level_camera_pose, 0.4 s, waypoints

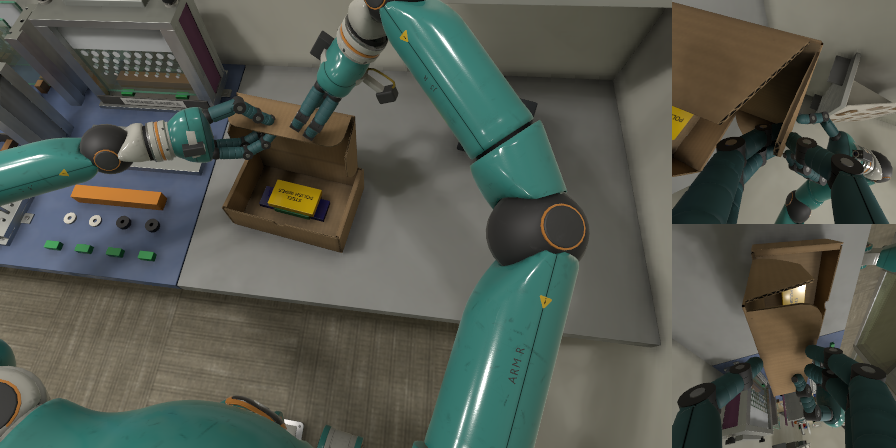R -81 490 421, -51 86 4, -30 -14 -94, 45, tips 0 -31 145, 12 31 147, -12 30 147. L -157 509 418, 93 22 30, 12 -94 32, 0, tips 0 9 144, 12 -2 145, -12 -8 147. Base. Camera 1505, -8 90 42, 100 8 0
R480623355449586504470486406045t500500500i500500500m500500500 L461627354593522530512406532000t500500500i500500500m500500500 B500500500

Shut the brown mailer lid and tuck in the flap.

R480623356448586503470485406044i500499500 L461628355593523529512407535000t500501500i500499500m500500501
